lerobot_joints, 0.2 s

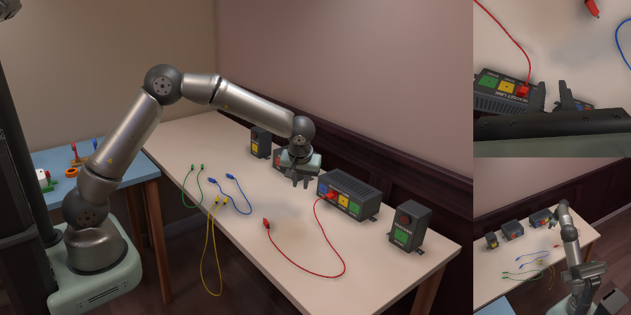R joints 10 33 -23 86 37 58 -81, 617 -203 127, 30 20 -93, -56 83 0, 22. Torso joints 392. Camera -64 -844 698, 50 73 -46, 82 -57 -1
{"j1.pos": 10.3, "j2.pos": 33.2, "j3.pos": -22.7, "j4.pos": 85.8, "j5.pos": 36.6, "j6.pos": 58.4, "j7.pos": -80.9, "grip.pos": 20, "t1.pos": 392.4}

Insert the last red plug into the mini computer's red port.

{"j1.pos": 13.3, "j2.pos": 29.1, "j3.pos": -19.7, "j4.pos": 92.6, "j5.pos": 34.2, "j6.pos": 60.0, "j7.pos": -94.8, "grip.pos": 20, "t1.pos": 392.4}
